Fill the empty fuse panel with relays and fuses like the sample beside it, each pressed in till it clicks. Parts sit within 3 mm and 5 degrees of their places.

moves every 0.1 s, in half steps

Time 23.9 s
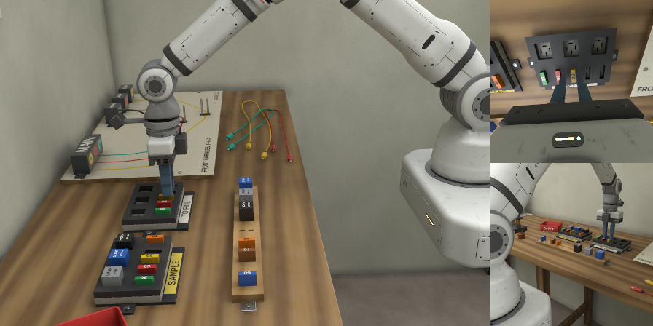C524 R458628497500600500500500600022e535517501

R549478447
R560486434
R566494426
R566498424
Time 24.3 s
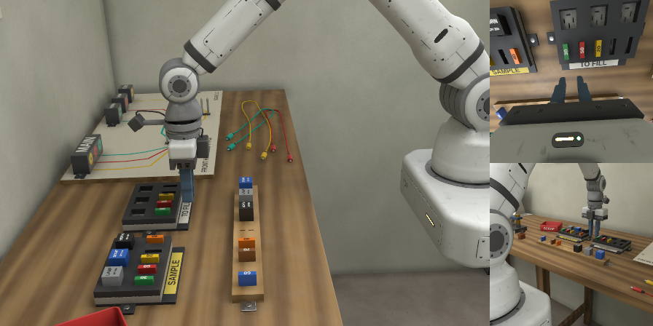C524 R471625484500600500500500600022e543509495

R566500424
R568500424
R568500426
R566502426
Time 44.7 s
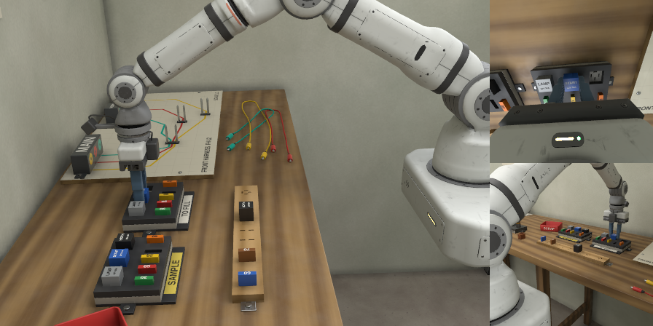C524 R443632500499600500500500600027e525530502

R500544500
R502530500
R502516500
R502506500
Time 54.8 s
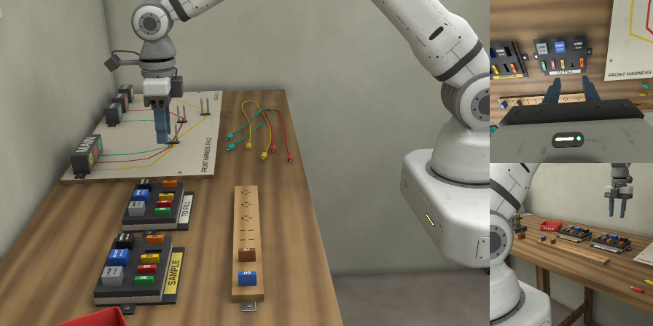C524 R457601506500600500499500600042e544508505

hold
R500500500
hold
hold
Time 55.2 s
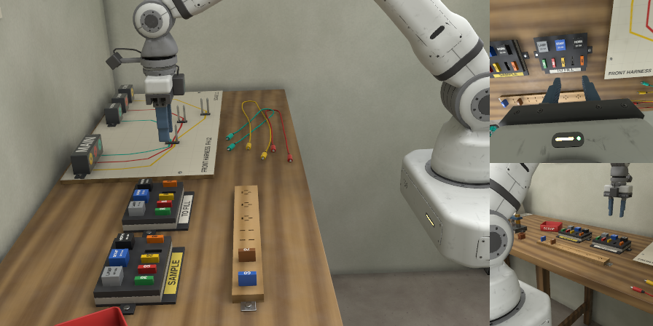C524 R458601506500600500499500600042e545507505

hold
hold
hold
hold
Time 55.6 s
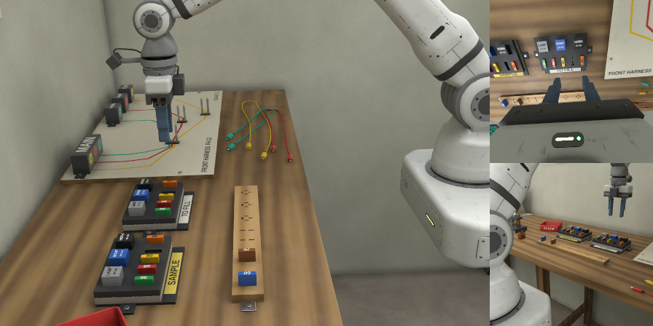C524 R458601506500600500499500600042e545507505

hold
hold
hold
hold
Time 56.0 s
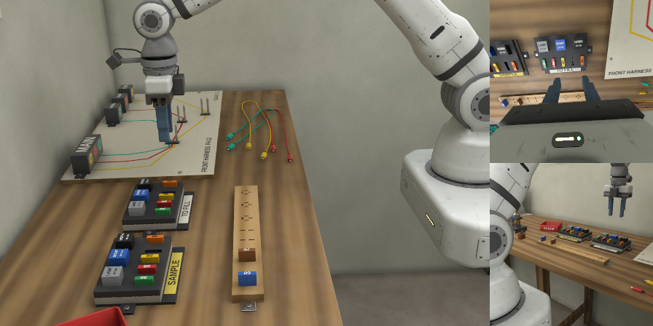C524 R458601506500600500499500600042e545507505

done
